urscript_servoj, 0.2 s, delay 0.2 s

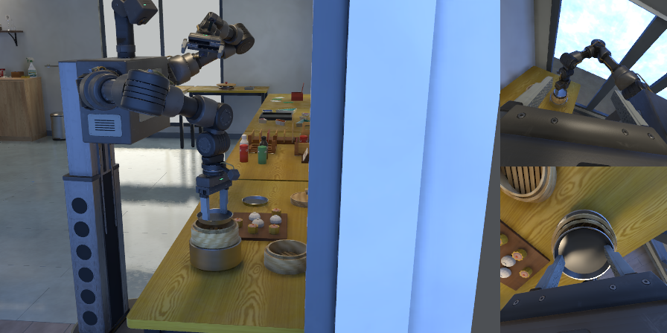R joints 98 48 -115 116 -71 -3 -3, 454 -332 890, 0 0 -100, -35 -94 0, 74. L joints 116 40 -65 144 -38 -4 -31, 324 -6 1335, 17 -94 -29, -97 -22 14, 110. Torso joints 743. Camera 838 -1639 1382, -20 95 -25, 98 21 0
servoj([1.7097, 0.8373, -2.0004, 2.0184, -1.2379, -0.0586, -0.0604]) # right
rq_move(83) # right
servoj([2.0301, 0.6987, -1.1298, 2.5060, -0.6712, -0.0700, -0.5377]) # left
rq_move(0) # left
set_torso([0.743])

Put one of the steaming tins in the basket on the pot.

servoj([1.6283, 0.8241, -2.0129, 1.9596, -1.1876, -0.1079, -0.1071]) # right
rq_move(77) # right
servoj([2.0310, 0.6987, -1.1295, 2.5069, -0.6714, -0.0703, -0.5364]) # left
